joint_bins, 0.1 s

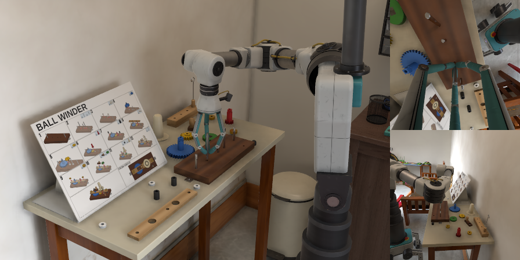R joints 70 57 -66 121 -100 100 130, 409 -190 65, 0 0 -100, -35 94 0, 4, tips 0 -7 199, 6 4 199, -10 5 199. Torso joints 302. Base. Camera 63 1324 869, 23 -88 -43, -97 -25 1

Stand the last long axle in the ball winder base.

127 128 128 128 127 127 128 0 128 128 128 128 128 128 128 128 128 128 128 128 128
